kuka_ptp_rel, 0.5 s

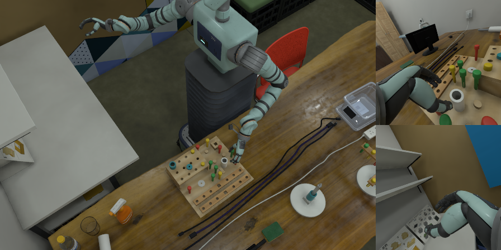R joints 24 43 1 121 134 99 -89, 525 -429 539, 97 -4 -22, -1 -99 15, 42, tips 13 12 104, 18 67 105, 3 67 105. L joints -39 13 11 121 17 -48 76, 235 410 116, 42 -23 -88, -49 -87 -1, 45, tips 12 -10 105, 18 -68 105, 3 -68 105. Torso joints 386. Base. Camera 849 931 1809, -28 -41 -87, -80 60 -3

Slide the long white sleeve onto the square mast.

R: PTP_REL {A1 0.02, A2 0.02, A3 0.03, A4 -0.03, A5 0.05, A6 -0.02, A7 0.00}
R: GRIP(42.4)
L: PTP_REL {A1 0.44, A2 0.48, A3 -1.35, A4 -0.82, A5 -1.51, A6 0.65, A7 1.27}
